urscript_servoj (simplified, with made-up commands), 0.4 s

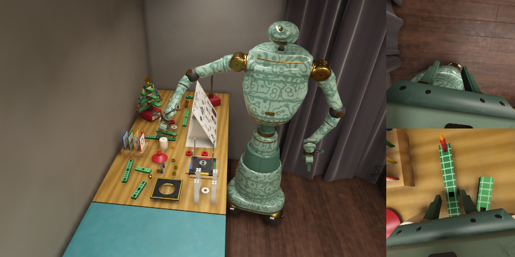R joints 3 72 -40 63 -136 44 72, 268 -720 817, 9 -41 -91, -98 -21 -1, 46. L joints -6 37 -73 66 13 -46 -2, 26 338 580, -4 19 -98, 100 2 -4, 54. Torso joints 437. Base. Camera 1725 -37 1954, -79 -23 -56, -28 96 0
right: servoj([0.0516, 1.2543, -0.6911, 1.0957, -2.3775, 0.7664, 1.2631])
right: rq_move(149)
left: servoj([-0.1058, 0.6375, -1.2774, 1.1471, 0.2325, -0.8044, -0.0326])
left: rq_move(130)
set_torso([0.437])
set_base([0.000, 0.000, 0.0000])

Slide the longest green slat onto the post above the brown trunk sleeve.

right: servoj([0.0102, 1.3081, -0.6840, 1.1586, -2.3642, 0.7645, 1.3028])
set_base([0.000, 0.000, -0.0001])
